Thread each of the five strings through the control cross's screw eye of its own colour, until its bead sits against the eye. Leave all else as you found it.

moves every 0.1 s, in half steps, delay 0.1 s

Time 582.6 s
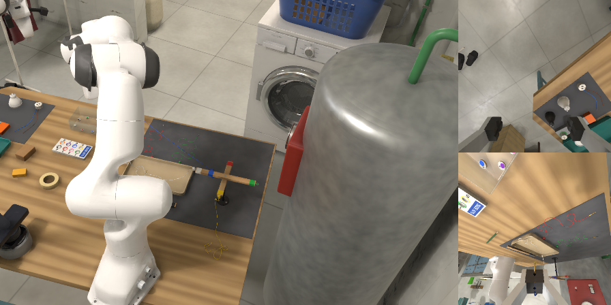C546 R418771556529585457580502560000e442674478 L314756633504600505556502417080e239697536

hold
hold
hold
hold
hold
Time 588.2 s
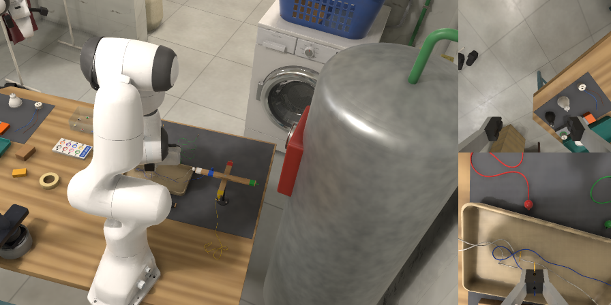C546 R453803507500600507600500505011e455655455 L314756633504600505556502417080e239697536

hold
hold
hold
hold
hold
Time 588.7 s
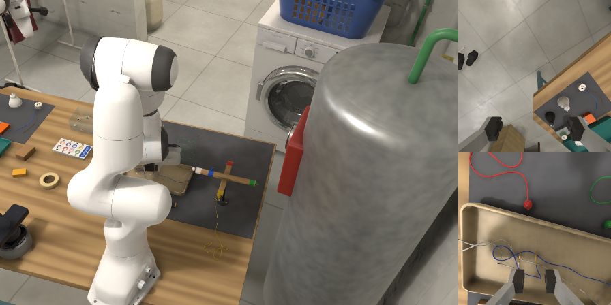C546 R453803507500600507600500505025e455655455 L314756633504600505556502417080e239697536

hold
hold
hold
hold
hold
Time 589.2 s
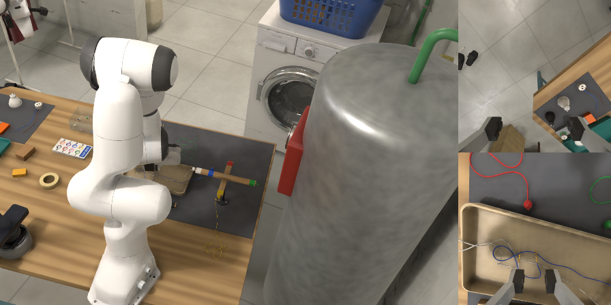C546 R453803507500600507600500505025e455655455 L314756633504600505556502417080e239697536

hold
hold
hold
hold
hold
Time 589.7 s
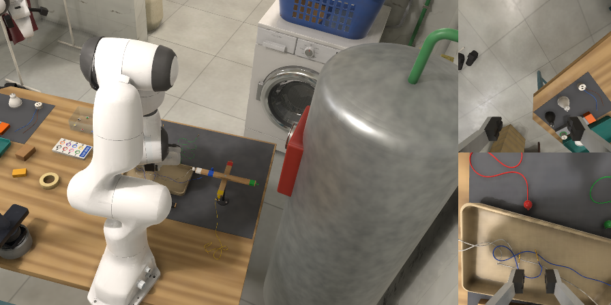C546 R453803507500600507600500505025e455655455 L314756633504600505556502417080e239697536

hold
hold
hold
hold
R501494504
